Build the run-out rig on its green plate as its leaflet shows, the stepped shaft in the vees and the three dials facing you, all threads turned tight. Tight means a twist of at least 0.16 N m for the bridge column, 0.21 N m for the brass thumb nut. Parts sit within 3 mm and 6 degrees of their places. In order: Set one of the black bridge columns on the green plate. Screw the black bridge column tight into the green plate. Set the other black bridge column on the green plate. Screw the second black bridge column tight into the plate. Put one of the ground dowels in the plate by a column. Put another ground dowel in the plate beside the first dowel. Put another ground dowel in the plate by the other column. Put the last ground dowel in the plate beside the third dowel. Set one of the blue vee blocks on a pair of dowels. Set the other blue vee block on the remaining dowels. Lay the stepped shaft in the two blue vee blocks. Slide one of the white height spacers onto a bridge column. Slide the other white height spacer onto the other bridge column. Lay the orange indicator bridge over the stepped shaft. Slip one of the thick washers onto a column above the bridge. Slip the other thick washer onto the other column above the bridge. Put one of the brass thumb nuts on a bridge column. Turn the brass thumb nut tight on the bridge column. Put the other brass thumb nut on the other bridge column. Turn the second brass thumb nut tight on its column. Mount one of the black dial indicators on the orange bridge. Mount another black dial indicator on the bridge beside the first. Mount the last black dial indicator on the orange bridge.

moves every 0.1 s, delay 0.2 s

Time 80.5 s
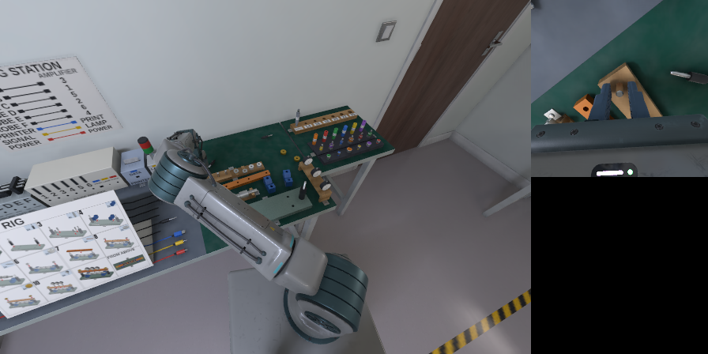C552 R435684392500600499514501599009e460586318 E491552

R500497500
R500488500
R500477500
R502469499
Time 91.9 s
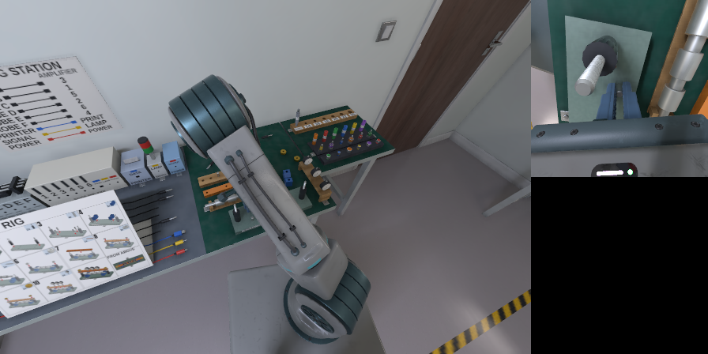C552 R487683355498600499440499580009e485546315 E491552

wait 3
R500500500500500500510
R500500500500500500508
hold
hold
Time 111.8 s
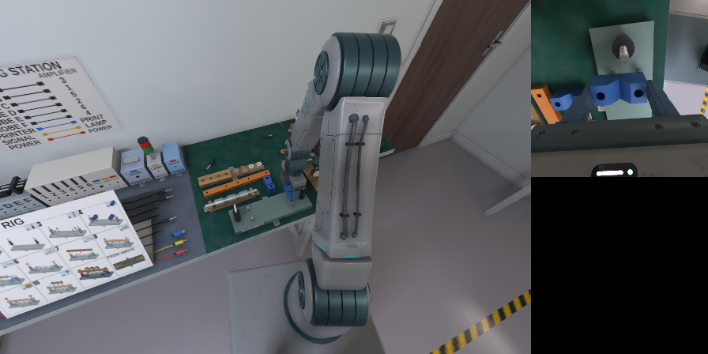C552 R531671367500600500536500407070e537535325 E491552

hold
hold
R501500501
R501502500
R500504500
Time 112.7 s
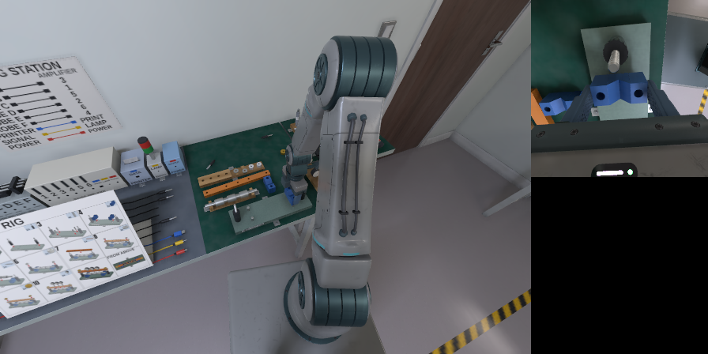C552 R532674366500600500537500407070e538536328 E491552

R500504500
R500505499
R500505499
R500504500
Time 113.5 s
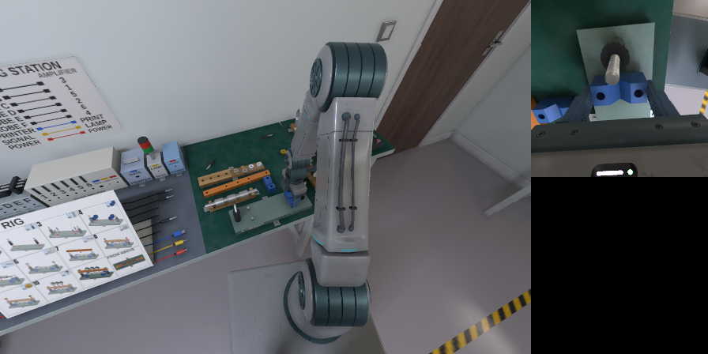C552 R532679366500600500537500407070e537540332 E491552

hold
hold
R500501499500500499510
R500501499500500499508
hold
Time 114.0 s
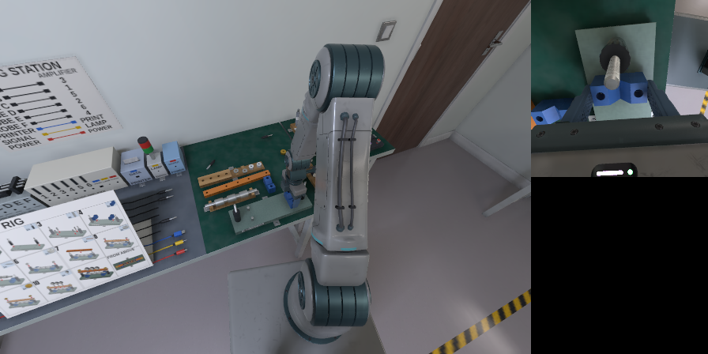C552 R532680366500600500537500407070e537540332 E491552

hold
hold
hold
R500496500
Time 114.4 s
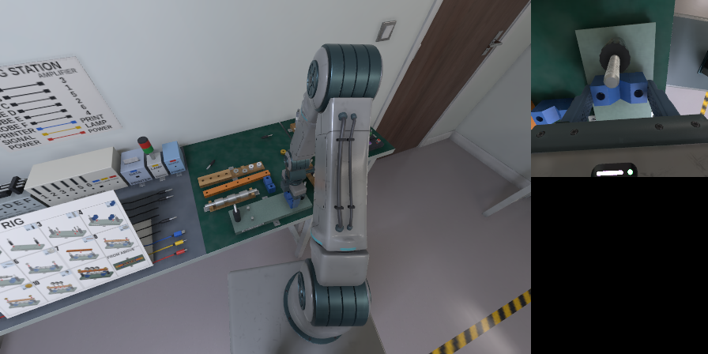C552 R532680366500600500537500407070e536540332 E491552

R501486500
R500475500e501484480
R499468501500502500500e501481475
R498467502500508500510e499482475
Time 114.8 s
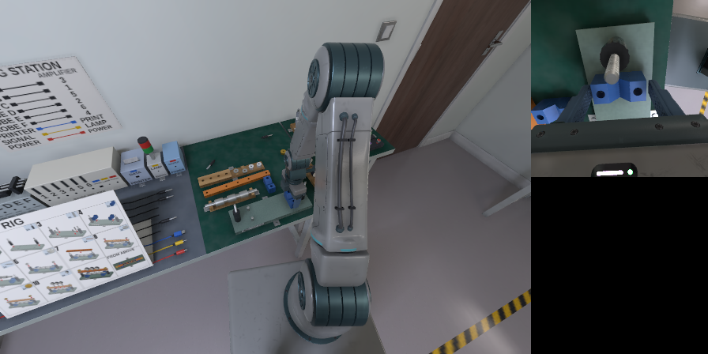C552 R532679366501600500537500407078e537539330 E491552

R496473505500521501500e493487481
R492483508499533501500e487494490
R489492511499542500500
R488498513500547500500
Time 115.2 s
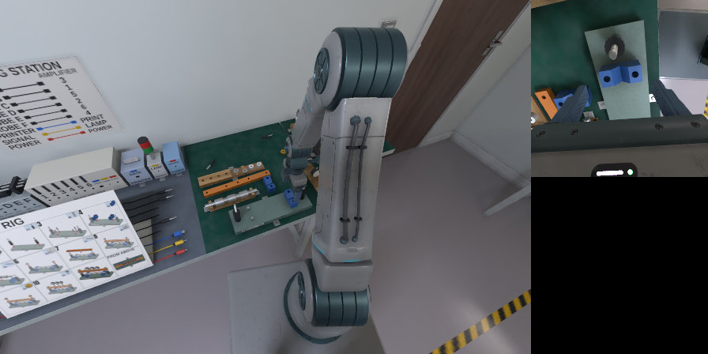C552 R531665367500600500523500403088e536532321 E491552

R488501512500549500500
R489502512500550500500
R489502512500549500500
R488501512500549500500
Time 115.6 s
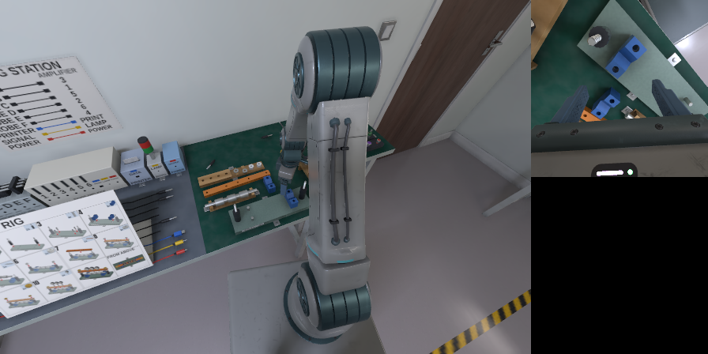C552 R526663372500600499457499409088e528532321 E491552

R488501512500549500500
R488502512500549500500
R488502512500549500500
R488501512500549500500
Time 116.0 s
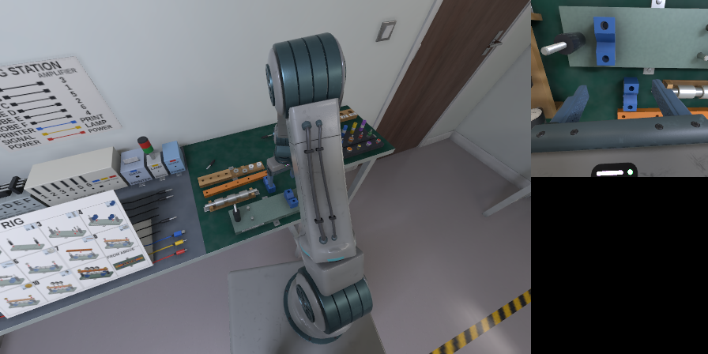C552 R521664376499600499412499453088e518535323 E491552

R489501512500549500500
R489502512500549500500
R488506512500549500500
R488511511500546500500e473519506
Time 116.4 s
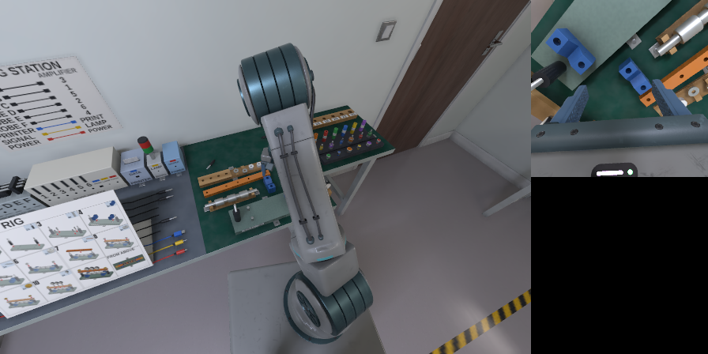C552 R516664381499600499403499524088e508540324 E491552

R490519510500540500500e475522509
R493525508501532500500
R497525505501519500500
R499520502500508500500
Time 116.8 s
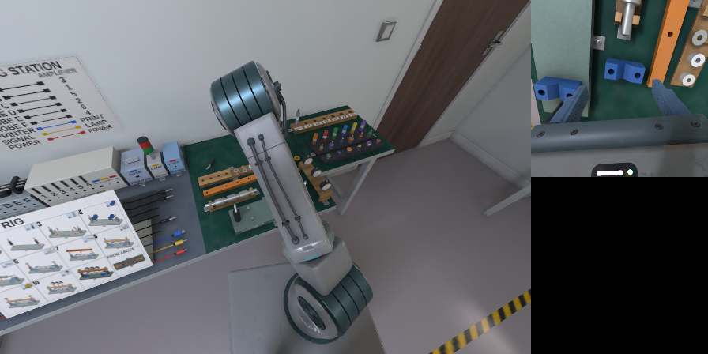C552 R510669387499600499447500585088e497548327 E491552

R500511500
hold
hold
hold
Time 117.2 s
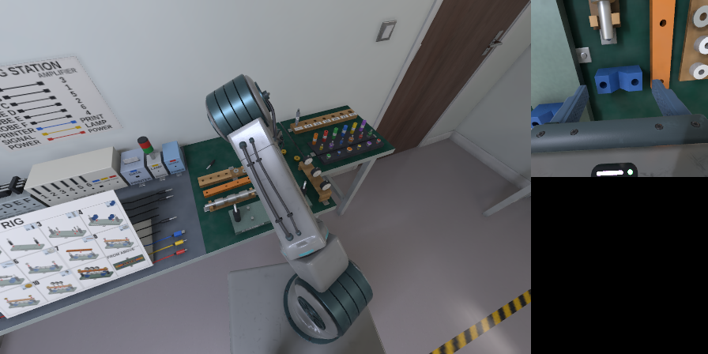C552 R509678388499600499463501593088e494554331 E491552

R500509500
R500517500500499500500
R500519500
R500515500
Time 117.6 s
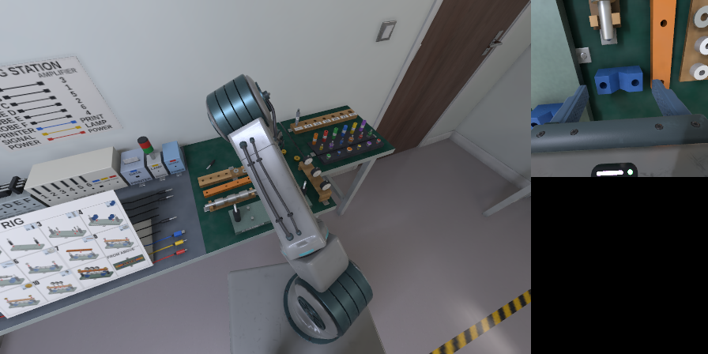C552 R509679388499600499463500593088e494554332 E491552

R500509500
R500503500501500500460
R500500500500500500460
R500500499500500501460
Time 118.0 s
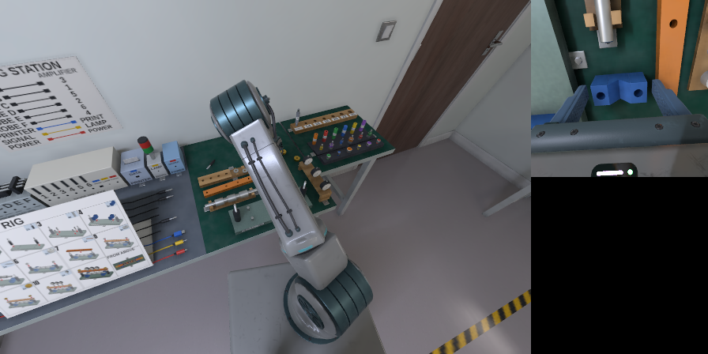C552 R509686388499600499462500593088e494558335 E491552

R500500500500500500490
R500498500500500500490
R500490500500500500490
R500479498
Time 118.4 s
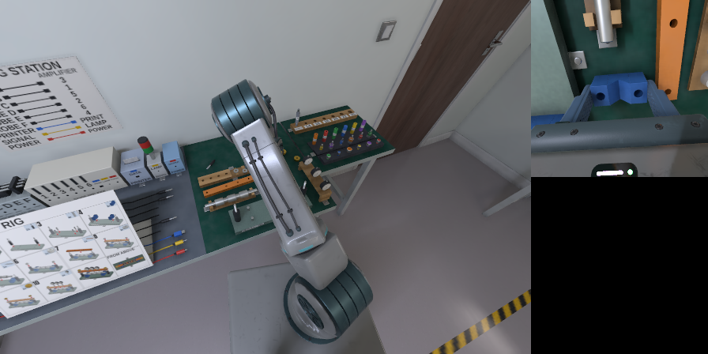C552 R509686388499600500462500593070e494558335 E491552

R495469490
R490465479
R483470466
R477480455
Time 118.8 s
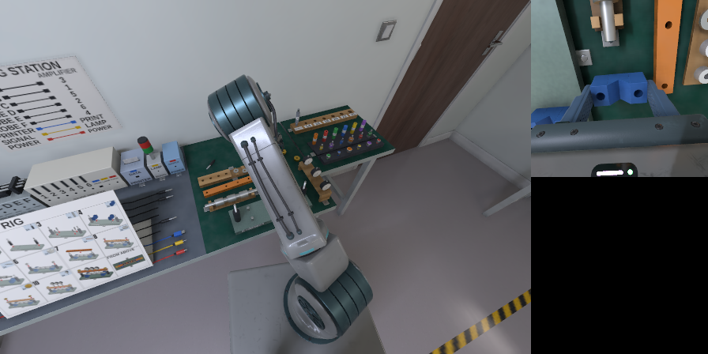C552 R508678386499600500462500593070e494553330 E491552

R474489449
R474494448e491483464
R477498452e492487469
R480502459e494491476
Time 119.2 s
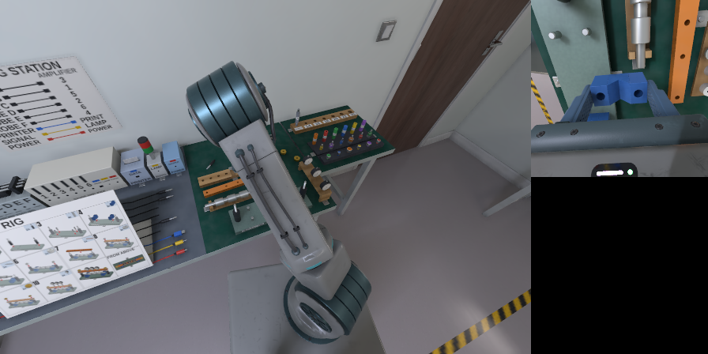C552 R499669368499600500462500593070e492541314 E491552

R486506471e496498487
R492508483e496502496
R497505493
hold
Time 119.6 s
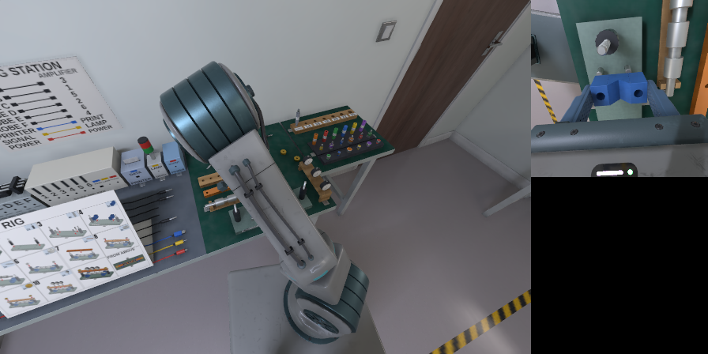C552 R491671351499600500462500593070e489538304 E491552

hold
R500499500
hold
R500501500
R500503500
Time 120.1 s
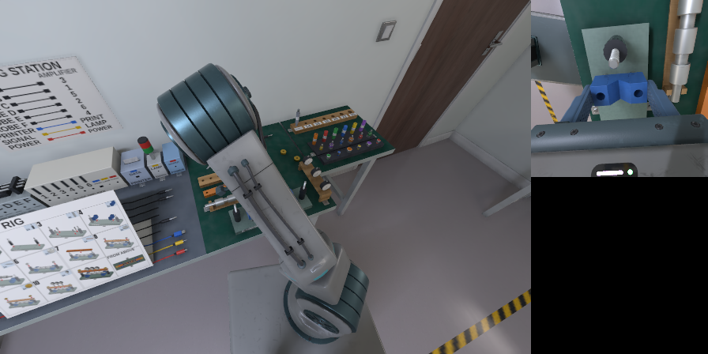C552 R490672349499600499462500593070e488538304 E491552

R500504500
R500504500
R500504500
R500505500
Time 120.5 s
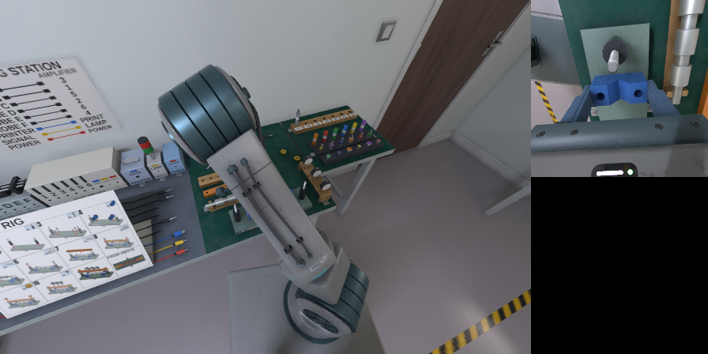C552 R490674349499600499462500593070e488539305 E491552

R501504500
R501504500
R500504499
R500505499
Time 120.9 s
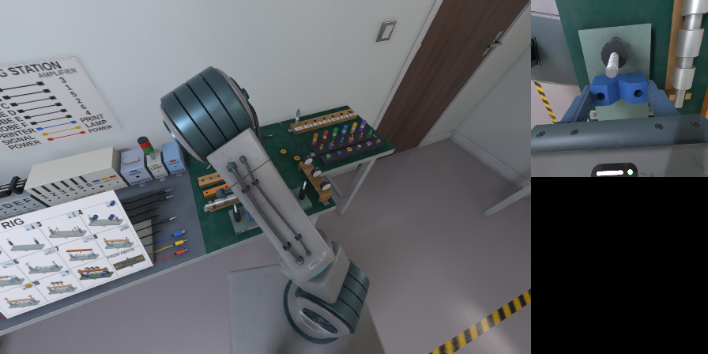C552 R490677349499600499462500593070e488540307 E491552

R500504500
R501504500
R500504500
R500503500
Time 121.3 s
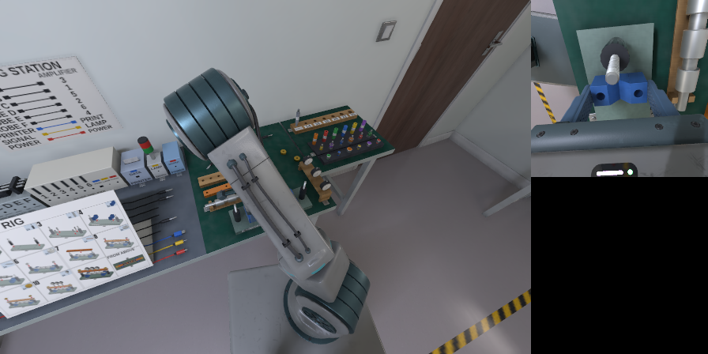C552 R490679349499600499462500593070e487542309 E491552

hold
hold
R500501500500500500510
R500501500500500500508
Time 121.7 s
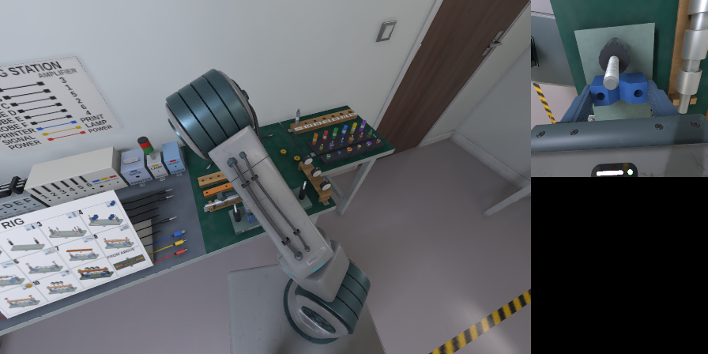C552 R490680349499600499462500593070e487543311 E491552

hold
hold
R501497500
R500487500
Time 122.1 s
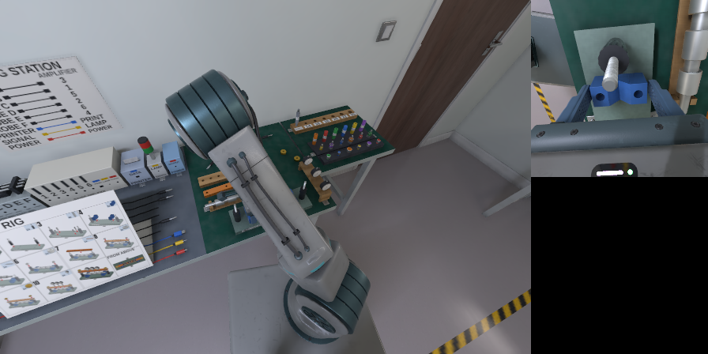C552 R490681349499600499462500593078e487543311 E491552

R500477500
R499469501
R498469506500500500468
R493477518
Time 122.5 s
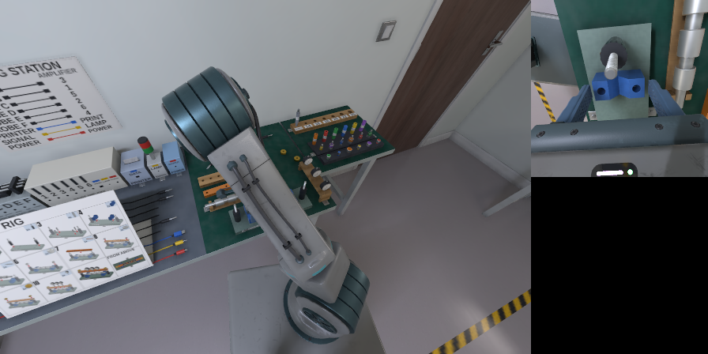C552 R490675349499600499462500593078e488540307 E491552

R485490530
R473503538
R465513537
R463521528
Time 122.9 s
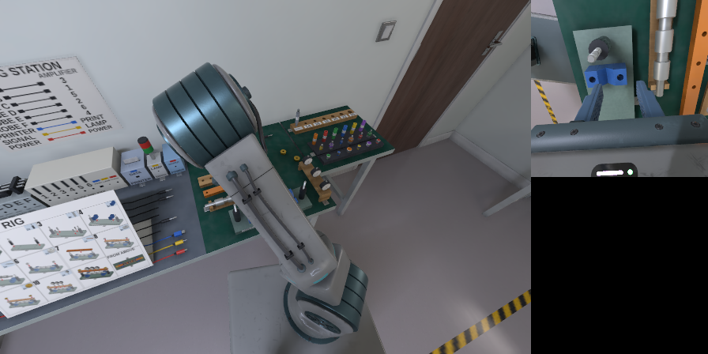C552 R486666357499600500462500593046e487538302 E491552

R467524517
R479523508
R490518503
R498509501
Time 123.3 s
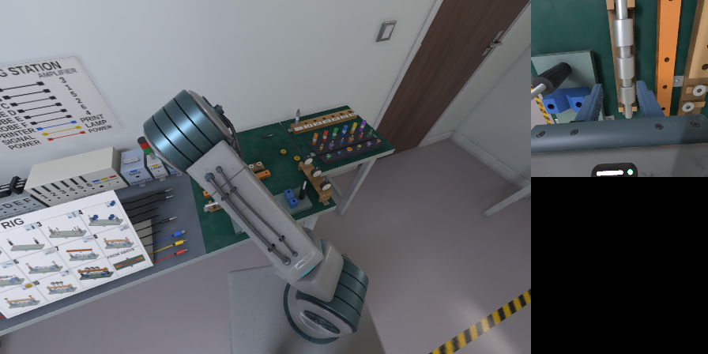C552 R472673368500600499462501593046e477550309 E491552

R499502500
hold
hold
R500506500
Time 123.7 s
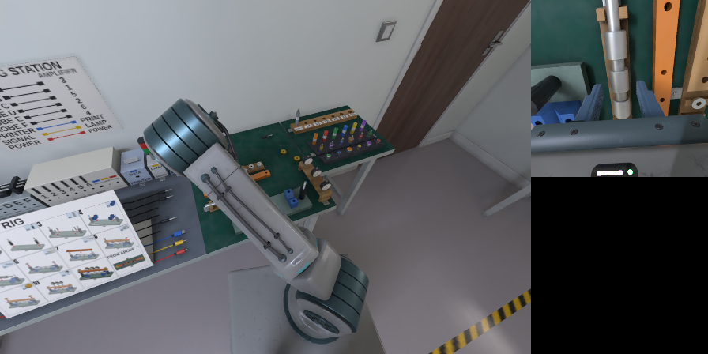C552 R469678369499600499462501593046e475553311 E491552

R500513500e495509505
R501518500e494512507
R500519500
R501516500
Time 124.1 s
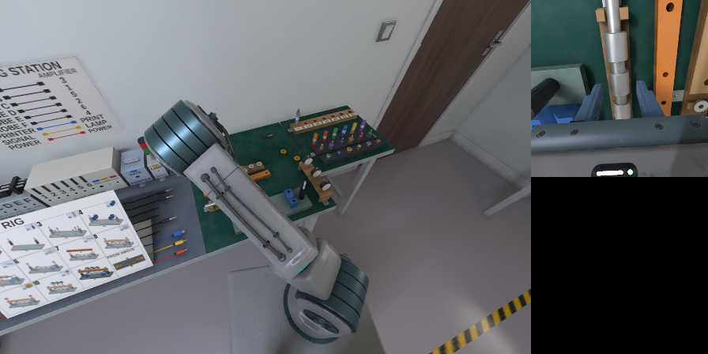C552 R469680369499600499462500593046e474555312 E491552

R500511500
R500506500
R500502500500500500460
R500500500500500500460
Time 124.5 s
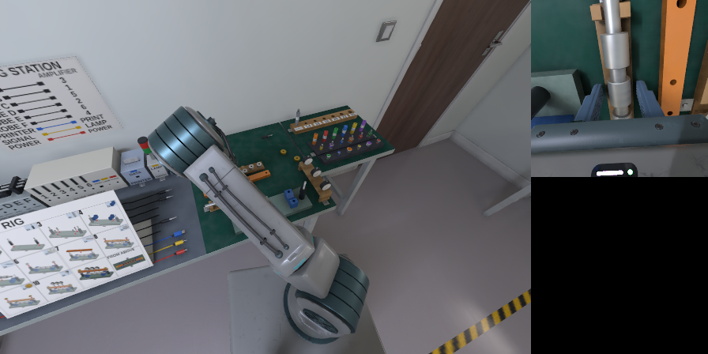C552 R469688369499600499462500593046e473559315 E491552

R500500500500500500460
R500500500500500500490
R501498500500500500490
R501488500500500500490
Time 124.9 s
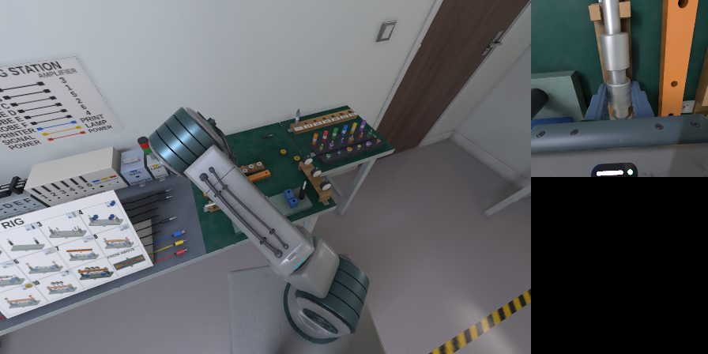C552 R469688369499600499462500593029e473560316 E491552

R501473500
R502454501
R507442501
R520445504
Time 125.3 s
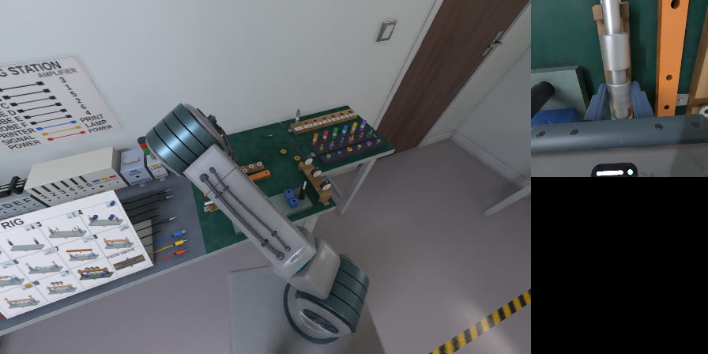C552 R470684369499600499462500593029e474557313 E491552

R535456504
R550473501
R559487493
R560499482e527484502
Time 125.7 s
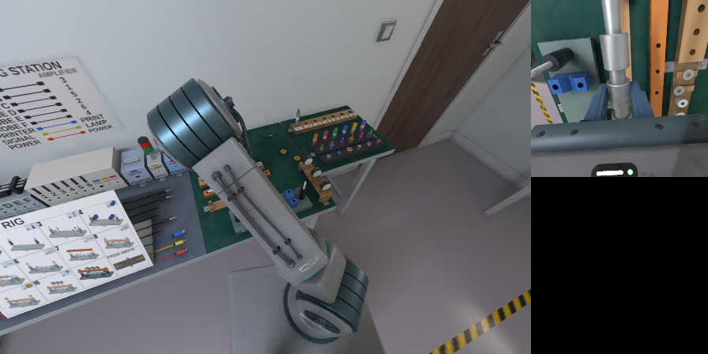C552 R480661371499600500462500593029e483544306 E491552

R556506474
R543514472
R530520475
R516522485
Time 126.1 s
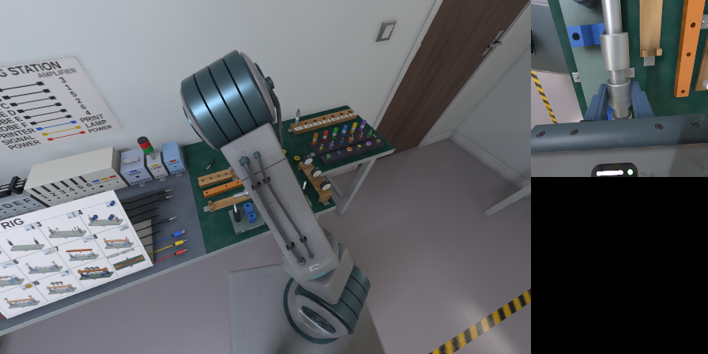C552 R505662363499600500462500593029e495536307 E491552

R506519494
R501510499
hold
hold
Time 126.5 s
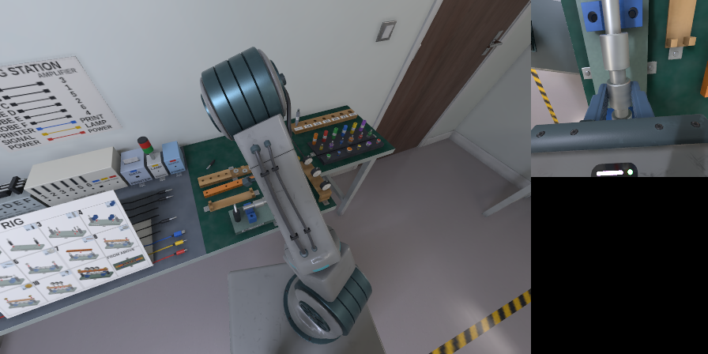C552 R511672357499600499462500593029e499537313 E491552

hold
R500498500
R500500500
R500502500
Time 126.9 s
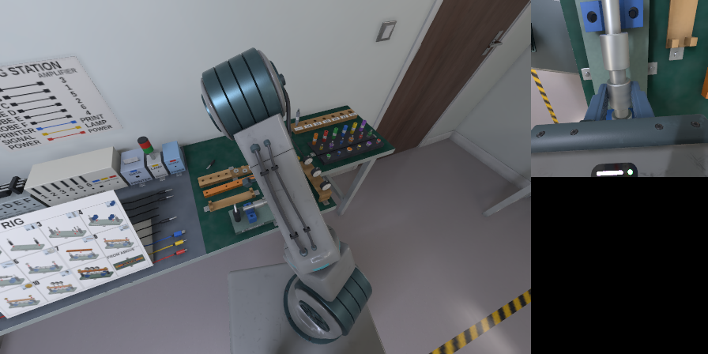C552 R510672357499600500462500593029e499538314 E491552

R500504500
R501504499
R501503499
R500503499
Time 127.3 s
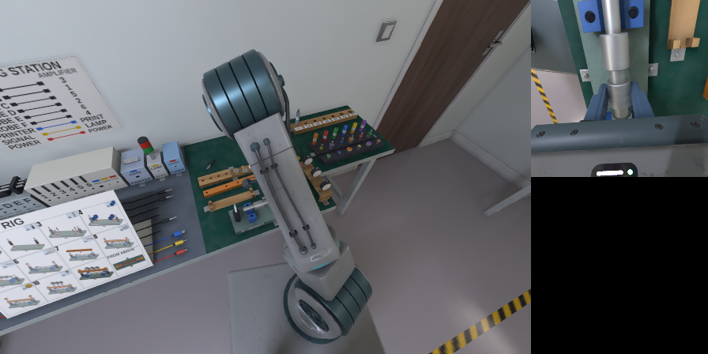C552 R510674358499600500462500593029e498539316 E491552

R500503500
R500503500
R500503500
R500503500
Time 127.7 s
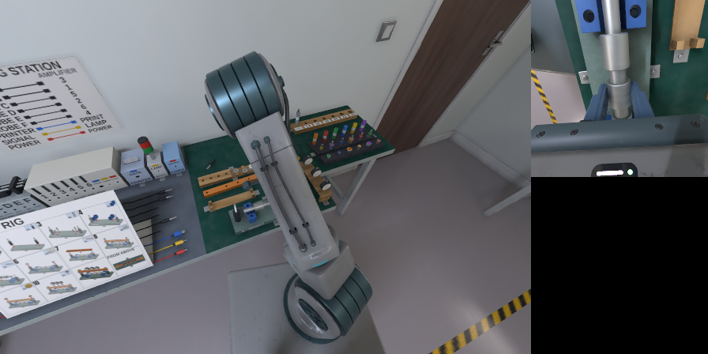C552 R510677358499600500462500593029e499540318 E491552

R501503500
R501503499
hold
R500497500
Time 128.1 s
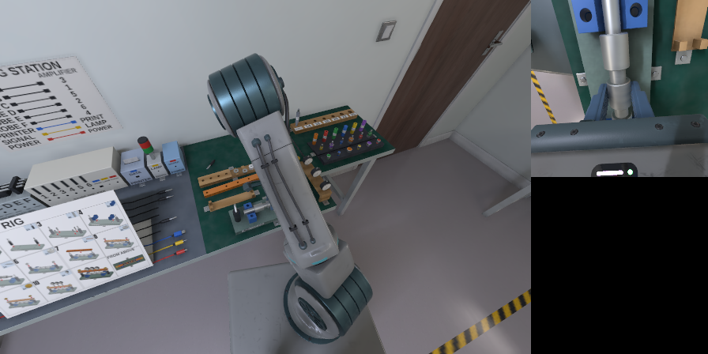C552 R510679358499600500462500593029e499541320 E491552

hold
hold
hold
hold
hold
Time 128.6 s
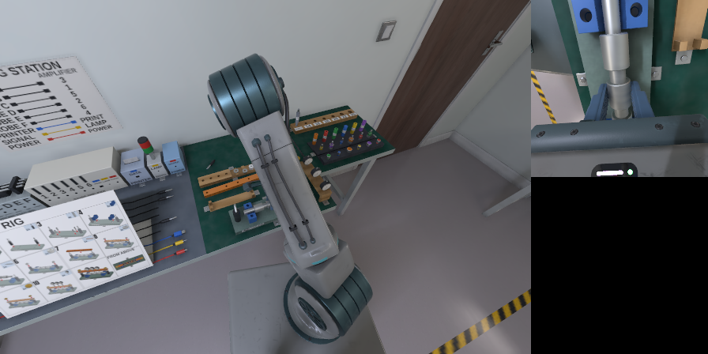C552 R510679358499600500462500593029e499541320 E491552

R500500499500500500510
R500500499500500500508
hold
hold
R500498500
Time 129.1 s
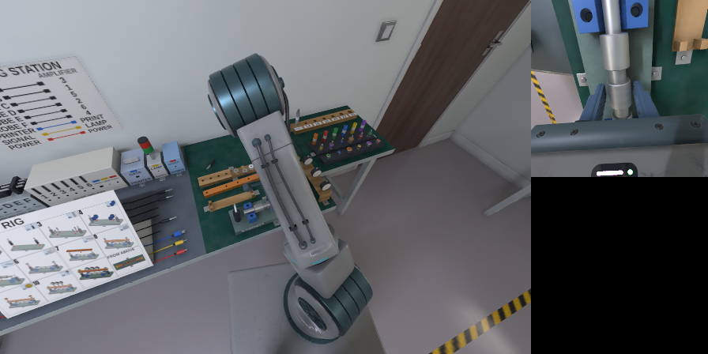C552 R510679358499600500462500593037e499541320 E491552

R500486500
R500473500
R500463500
R500461503
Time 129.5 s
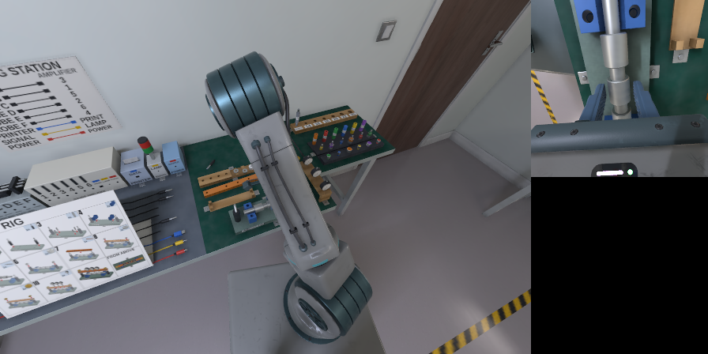C552 R510677358499600500462500593037e499540318 E491552

R497470514
R494484528
R491501546
R488513557
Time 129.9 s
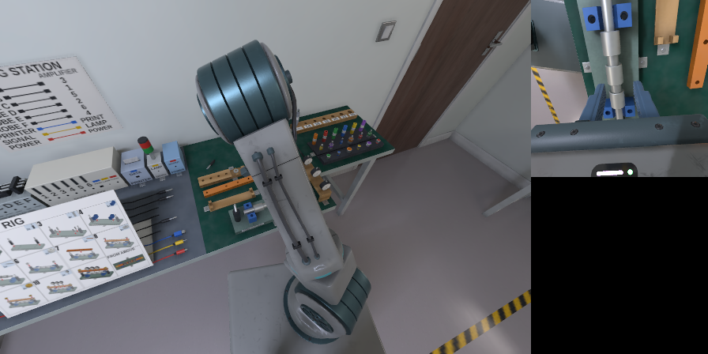C551 R509661362499600500462500593037e500533308 E491552

R487520562
R486522563
R486522563
R486523562
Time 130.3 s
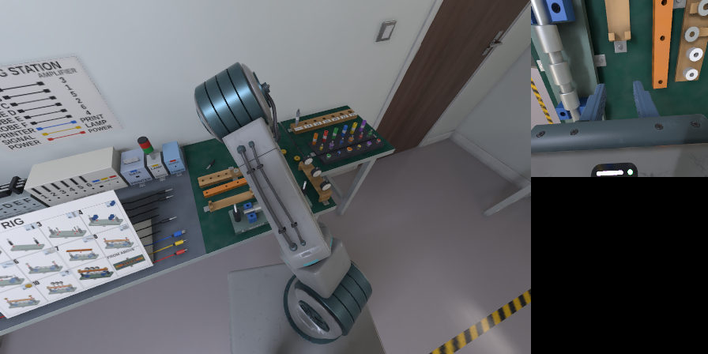C552 R504666385499600499462501593037e494545320 E491552

R488523558e497547535
R489522550e499545530
R492521534501500501500
R496518519
